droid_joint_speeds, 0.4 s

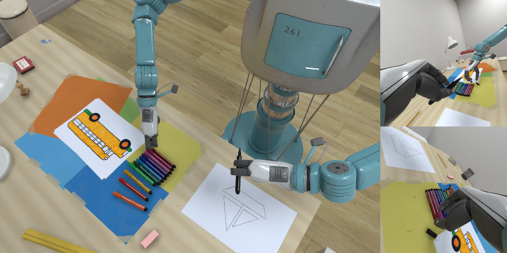R joints 27 65 -46 99 54 -37 13, 467 -357 61, 0 0 -100, 94 33 0, 24, tips 15 28 124, 21 66 126, 4 67 125. L joints 63 20 -63 71 113 -45 -35, 531 -52 221, -21 -59 -78, -50 75 -44, 6, tips 15 -36 124, 22 -56 125, 4 -57 125. Torso joints 321. Camera 850 -40 875, -49 -23 -84, -40 92 -2

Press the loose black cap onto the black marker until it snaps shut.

[0.00, 0.00, 0.00, 0.00, 0.00, 0.00, 0.00, 0.75, 0.000, 0.000, 0.000, 0.000, 0.000, 0.000, 0.000, 0.000, 0.000, 0.17, -0.20, 0.09, -0.35, 0.11, -0.49, -0.66, 1.00, 0.000, 0.000, 0.000, 0.000, 0.000, 0.000, 0.000, 0.000, 0.000, -0.002]
